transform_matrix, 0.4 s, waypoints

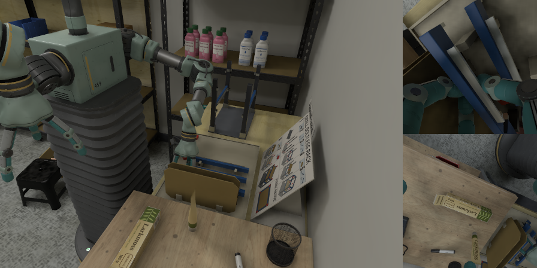R 308 -440 417, 0 0 -100, 0 100 0, 142, tips 0 -82 147, 71 41 147, -71 41 147. L 467 -58 75, 4 -37 -93, -9 93 -37, 9, tips 0 15 144, 6 -9 141, -6 -9 141. Base. Camera 798 -715 781, -31 77 -57, 92 39 3
right matrix: -1.000 0.000 -0.003 0.308 0.000 1.000 0.001 -0.440 0.003 0.001 -1.000 0.417; gripper: 0.142; thumb: 0.000 -0.082 0.147; index: 0.071 0.041 0.147; middle: -0.071 0.041 0.147
left matrix: -0.995 -0.090 0.040 0.467 -0.098 0.926 -0.365 -0.058 -0.005 -0.367 -0.930 0.075; gripper: 0.009; thumb: 0.000 0.015 0.144; index: 0.006 -0.009 0.141; middle: -0.006 -0.009 0.141
base: 0.000 0.000 0.000

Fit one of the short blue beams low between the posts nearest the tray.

right matrix: -1.000 0.000 -0.002 0.307 0.000 1.000 0.001 -0.439 0.002 0.001 -1.000 0.418
left matrix: -0.995 -0.089 0.040 0.458 -0.098 0.926 -0.365 0.027 -0.004 -0.368 -0.930 0.210; gripper: 0.000; thumb: 0.000 -0.001 0.135; index: -0.006 0.003 0.131; middle: 0.006 0.003 0.131
